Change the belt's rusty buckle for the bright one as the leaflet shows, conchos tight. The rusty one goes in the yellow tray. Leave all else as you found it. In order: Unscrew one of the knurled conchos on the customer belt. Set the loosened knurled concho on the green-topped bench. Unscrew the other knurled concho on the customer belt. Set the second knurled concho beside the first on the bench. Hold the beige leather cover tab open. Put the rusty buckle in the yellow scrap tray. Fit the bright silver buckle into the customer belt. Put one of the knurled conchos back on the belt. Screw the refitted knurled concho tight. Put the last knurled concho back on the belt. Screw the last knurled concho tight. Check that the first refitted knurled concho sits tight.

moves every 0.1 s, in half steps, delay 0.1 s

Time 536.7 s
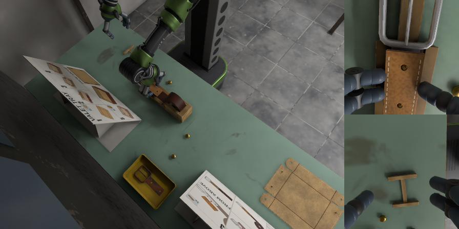C568 R427694439501600502569498573068t500457645i512542646m488542646e466632533 L467719373498600497566503575034t500526629i512475630m488475631e509620414

hold
L500502500
L501502502500498500500
L501502504500496500500
L501502504500498500500
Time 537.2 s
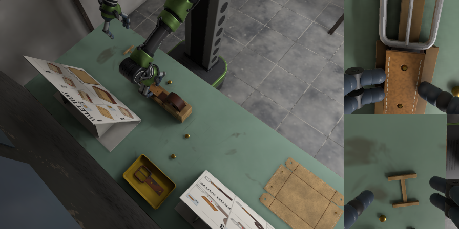C568 R427694439501600502569498572068t500457645i512542646m488542646e466632532 L467720372498600497566503575034t500526629i512475630m488475631e509620414

L503502503500502500500
L504502501499506498500
L504502501499506498500
L502500499
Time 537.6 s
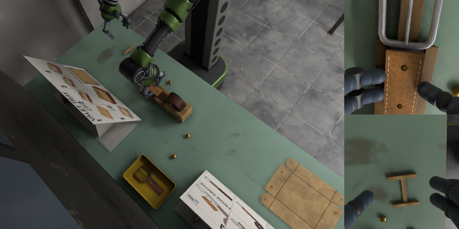C568 R427694438501600502569498572068t500457645i512542646m488542646e466632532 L467720372498600497567503574034t500526629i512475630m488475631e509620414

L500500500500498500500
L501500502
hold
hold
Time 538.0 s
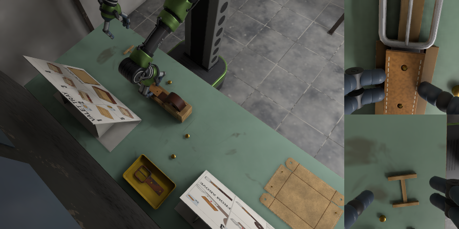C568 R427694439501600502569498572068t500457645i512542646m488542646e466632533 L467720372499600497566503575034t500526629i512475630m488475631e509619414

hold
L503498501
L503494501
L503488501
L503482503i500502500m500503498
L504478507
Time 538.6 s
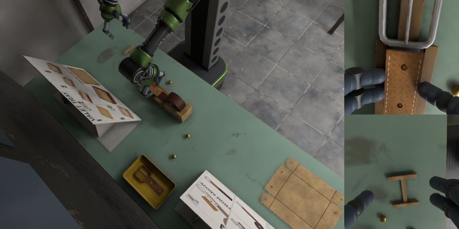C568 R427694438501600502569498572068t500457645i512542646m488542646e466632533 L467719372499600497566503575034t500526629i512475630m488475631e510620415

L511478513
L519482525
L528488533
L529492535
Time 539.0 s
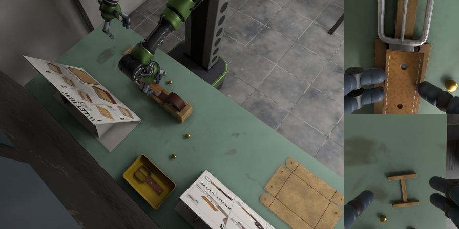C568 R427694438501600502569498572068t500457645i512542646m488542646e466632533 L469716375499600497566503575034t500526629i512475631m488475630e514624420

L524494528
L516496518
hold
hold
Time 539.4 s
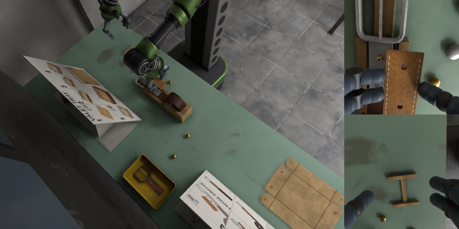C568 R428694439501600502569498573068t500457645i512542646m488542646e466632533 L473715379498600497566503575034t500526629i512475631m488475630e518626424

hold
L490502491503500503500
L483506480504500507500
L473508471505500509500
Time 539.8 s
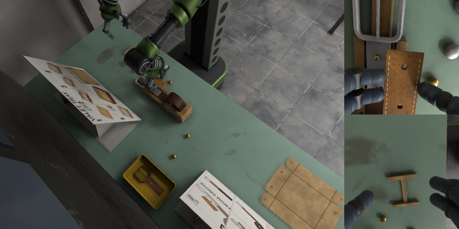C568 R427694438501600502569498572068t500457645i512542646m488542646e466632532 L472715378498600498566503575034t500526629i512475631m488475630e517625422

L473510471505502509500
L479506475504502507500
L486504484
L493504492
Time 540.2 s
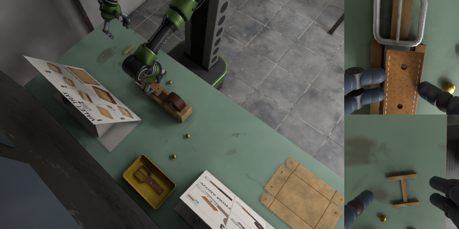C568 R427694438501600502569498572068t500457645i512542646m488542646e466632533 L468717374494600501567503574034t500526629i512475631m488475630e512622416

L497504497
L501506502
L501508502
L501512502
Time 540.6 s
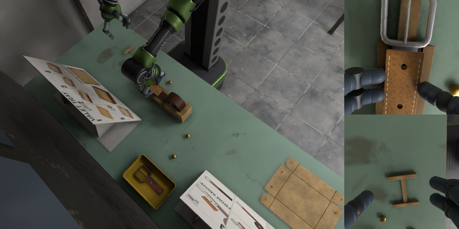C568 R427694439501600502569498572068t500457645i512542646m488542646e466632533 L467718373493600502567503574034t500526629i512475631m488475630e511621415

L500514500
L503512501
hold
hold
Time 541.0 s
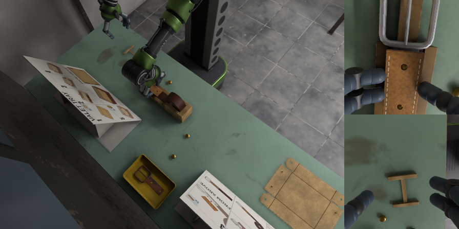C568 R427694438501600502569498573068t500457645i512542646m488542646e466632533 L467720373493600502567504574034t500526629i512475631m488475630e510620413

hold
L501502502i500503499m500502501
hold
L501502502501496502500
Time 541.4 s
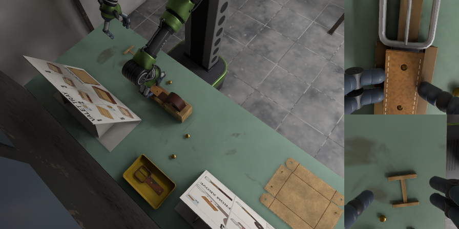C568 R427694439501600502569498572068t500457645i512542646m488542646e466632533 L467720373493600501567504574034t500526629i512475630m488475631e510620413

L501502504
hold
L503502503500502500500
L505502503499506498500
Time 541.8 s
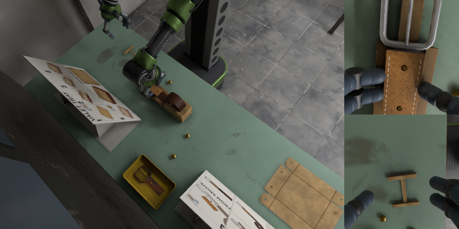C568 R427694439501600502569498573068t500457645i512542646m488542646e466632532 L467720373492600501565504575034t500526629i512475630m488474631e510620413

L504502501
L503500501
L498498501500498500500
hold
